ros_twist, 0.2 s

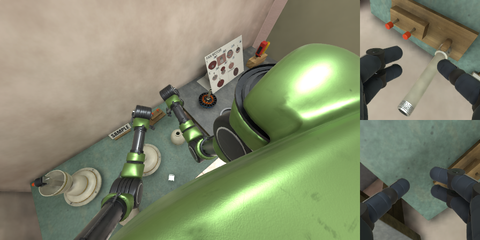R 512 -312 132, 14 17 -97, 49 84 22, 23, tips 0 -21 146, 12 20 147, -12 20 147. L 567 -135 163, 46 -36 -81, -20 85 -49, 40, tips 0 29 145, 12 -28 147, -12 -28 147. Base. Camera 86 -42 951, 38 -30 -87, -61 -79 0

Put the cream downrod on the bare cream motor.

right_twist: {linear: {x: 0.000, y: 0.000, z: 0.000}, angular: {x: 0.00, y: 0.00, z: 0.00}}
right_gripper: {position: 0.024}
right_thumb: {thumb_x: 0.000, thumb_y: 0.000, thumb_z: 0.000}
right_index: {index_x: 0.000, index_y: 0.000, index_z: 0.000}
right_middle: {middle_x: 0.000, middle_y: 0.000, middle_z: 0.000}
left_twist: {linear: {x: 0.016, y: 0.011, z: -0.021}, angular: {x: 0.26, y: -0.22, z: -0.64}}
left_gripper: {position: 0.040}
left_thumb: {thumb_x: 0.000, thumb_y: 0.000, thumb_z: 0.000}
left_index: {index_x: 0.000, index_y: 0.000, index_z: 0.000}
left_middle: {middle_x: 0.000, middle_y: 0.000, middle_z: 0.000}
cmd_vel: {linear: {x: 0.000, y: 0.000}, angular: {z: 0.00}}
